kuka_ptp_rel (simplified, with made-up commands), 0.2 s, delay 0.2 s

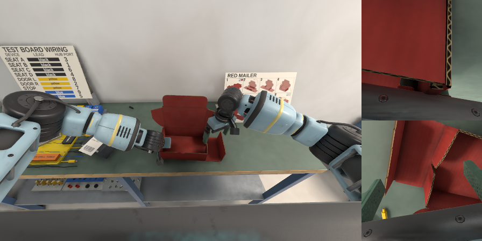R joints 77 36 -73 97 75 -93 33, 464 -172 119, 0 5 -100, -43 90 4, 108. L joints 98 19 -126 99 -137 54 -78, 498 88 21, 52 -4 -85, 8 100 0, 10. Torso joints 511. Base. Head -1 45. Camera 100 -1 589, 71 -2 -71, -2 -100 0

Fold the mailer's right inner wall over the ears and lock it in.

R: PTP_REL {A1 -0.77, A2 -0.21, A3 1.10, A4 -1.30, A5 -0.34, A6 0.47, A7 6.60}
L: GRIP(8.8)
